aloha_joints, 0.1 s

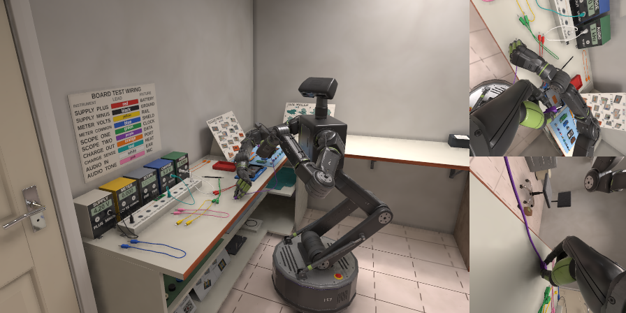R joints 75 8 -92 82 92 -25 -73, 486 202 15, 56 45 -70, -54 83 10, 1, tips 15 34 124, 16 57 126, 7 44 66, -10 40 58, -21 40 53. L joints 57 61 -32 136 98 -72 140, 357 89 226, -2 -98 -18, -52 -14 84, 1, tips 16 -36 124, 16 -58 126, 7 -44 64, -10 -43 57, -22 -41 52. Torso joints 288. Base. Camera 574 1517 665, -6 -95 -32, -100 7 -2
[0.993, 1.066, -0.556, 2.368, 1.707, -1.248, 2.442, 0.01, 0.016, -0.036, 0.124, 0.016, -0.058, 0.126, 0.007, -0.044, 0.064, -0.010, -0.043, 0.057, -0.022, -0.041, 0.052, 1.315, 0.142, -1.599, 1.428, 1.603, -0.436, -1.271, 0.01, 0.015, 0.034, 0.124, 0.016, 0.057, 0.126, 0.007, 0.044, 0.066, -0.010, 0.040, 0.058, -0.021, 0.040, 0.053, 0.288, 0.000, 0.000, 0.000]

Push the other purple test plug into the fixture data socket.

[1.006, 1.061, -0.558, 2.365, 1.687, -1.251, 2.462, 0.00, 0.017, -0.043, 0.122, 0.017, -0.049, 0.123, 0.007, -0.044, 0.064, -0.010, -0.043, 0.057, -0.022, -0.041, 0.051, 1.360, 0.198, -1.602, 1.523, 1.559, -0.442, -1.172, 0.01, 0.015, 0.043, 0.122, 0.017, 0.050, 0.123, 0.006, 0.044, 0.065, -0.010, 0.041, 0.058, -0.021, 0.041, 0.052, 0.288, 0.000, 0.000, 0.000]
